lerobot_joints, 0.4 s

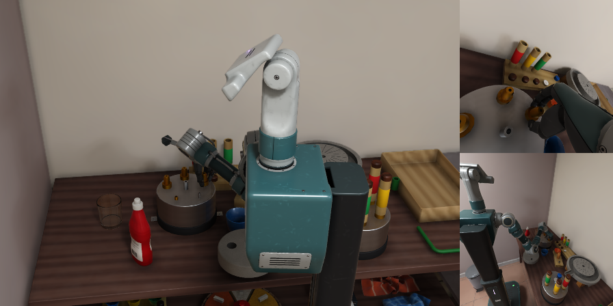R joints -12 29 44 104 -7 -105 72, 238 -609 951, 1 0 -100, -44 -90 0, 22, tips 13 27 124, 24 65 125, 6 63 124, -10 42 56, -22 42 51. Torso joints 828. Base. Camera 128 1001 2010, 1 -86 -51, -100 -2 1
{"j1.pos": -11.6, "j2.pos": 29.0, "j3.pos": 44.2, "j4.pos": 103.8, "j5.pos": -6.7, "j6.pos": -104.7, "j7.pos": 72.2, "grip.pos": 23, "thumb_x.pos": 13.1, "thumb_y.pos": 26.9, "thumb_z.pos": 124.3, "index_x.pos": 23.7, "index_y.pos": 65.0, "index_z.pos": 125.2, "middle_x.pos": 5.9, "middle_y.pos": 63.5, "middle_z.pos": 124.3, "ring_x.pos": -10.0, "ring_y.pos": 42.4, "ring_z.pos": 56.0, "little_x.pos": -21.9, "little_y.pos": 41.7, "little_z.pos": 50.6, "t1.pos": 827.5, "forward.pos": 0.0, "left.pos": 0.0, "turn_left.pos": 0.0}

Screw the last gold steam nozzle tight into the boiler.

{"j1.pos": -6.3, "j2.pos": 29.4, "j3.pos": 43.0, "j4.pos": 99.7, "j5.pos": -11.8, "j6.pos": -110.7, "j7.pos": 78.9, "grip.pos": 27, "thumb_x.pos": 13.4, "thumb_y.pos": 25.1, "thumb_z.pos": 124.0, "index_x.pos": 24.3, "index_y.pos": 67.7, "index_z.pos": 125.0, "middle_x.pos": 5.9, "middle_y.pos": 65.5, "middle_z.pos": 124.2, "ring_x.pos": -10.0, "ring_y.pos": 41.4, "ring_z.pos": 57.0, "little_x.pos": -21.4, "little_y.pos": 41.3, "little_z.pos": 50.8, "t1.pos": 827.5, "forward.pos": 0.1, "left.pos": -0.2, "turn_left.pos": 0.0}
